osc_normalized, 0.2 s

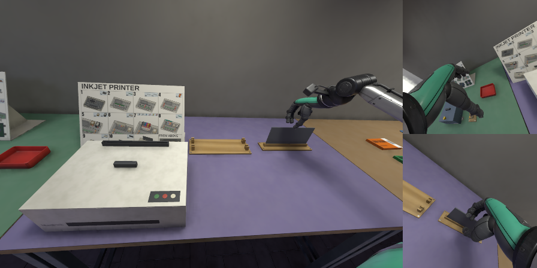R 524 -565 174, 9 -1 -100, 96 -27 9, 25, tips 15 27 124, 24 67 125, 6 66 125, -10 40 66, -21 39 59. L 532 394 375, 34 1 -94, -94 -1 -34, 96, tips 15 12 123, 21 -106 124, 4 -106 125, -13 -107 122, -28 -104 102. Base. Camera 170 -31 439, 77 -30 -56, -32 -94 6

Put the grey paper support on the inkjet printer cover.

[0.000, 0.000, 0.000, 0.000, 0.000, 0.000, 0.48, 0.000, 0.000, 0.000, 0.000, 0.000, 0.000, 0.000, 0.000, 0.000, 0.000, 0.000, 0.000, 0.000, 0.000, 0.000, 0.000, 0.000, 0.000, 0.000, 0.000, 0.000, -1.00, 0.000, 0.000, 0.000, 0.000, 0.000, 0.000, 0.000, 0.000, 0.000, 0.000, 0.000, 0.000, 0.000, 0.000, 0.000, 0.104, -0.247, 0.000]
